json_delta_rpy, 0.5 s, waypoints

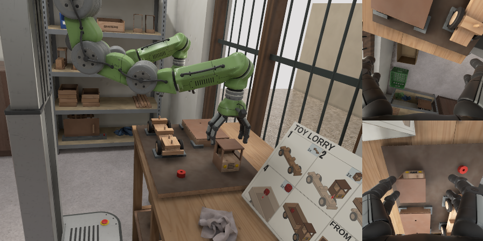R 562 -335 960, -1 -1 -100, -100 0 1, 104, tips 18 -61 147, 18 60 147, -18 60 147, -18 -60 147. L 506 168 971, -1 1 -100, -95 -31 1, 126, tips 18 95 132, 18 -95 133, -18 -95 133, -18 95 133. Base. Camera 136 -1144 1364, 28 89 -36, 96 -27 8

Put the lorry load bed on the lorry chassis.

{"right": {"position": {"x": 31.7, "y": 40.5, "z": -3.3}, "rotation": {"roll": 0.3, "pitch": -1.2, "yaw": 0.0}, "thumb": {"thumb_x": 0.0, "thumb_y": -0.2, "thumb_z": -0.1}, "index": {"index_x": 0.0, "index_y": 0.3, "index_z": -0.1}, "middle": {"middle_x": 0.0, "middle_y": 0.3, "middle_z": -0.1}, "ring": {"ring_x": 0.0, "ring_y": -0.4, "ring_z": -0.1}}, "left": {"position": {"x": 60.6, "y": -76.1, "z": -28.0}, "rotation": {"roll": -0.3, "pitch": -0.6, "yaw": -17.0}, "thumb": {"thumb_x": 0.0, "thumb_y": 0.1, "thumb_z": -0.1}, "index": {"index_x": 0.0, "index_y": -0.9, "index_z": -0.6}, "middle": {"middle_x": 0.0, "middle_y": -0.9, "middle_z": -0.6}, "ring": {"ring_x": 0.0, "ring_y": 0.9, "ring_z": -0.6}}, "base": {"forward": 0.0, "left": 0.1, "turn_left": 0.0}}
